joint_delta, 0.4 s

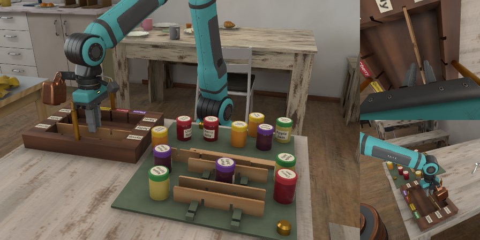R joints 12 10 104 0 66 68, 714 -138 49, 0 0 -100, 98 18 0, 20. Camera 1388 472 467, -82 -40 -42, -44 90 -1

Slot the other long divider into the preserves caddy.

R461475453500572544506
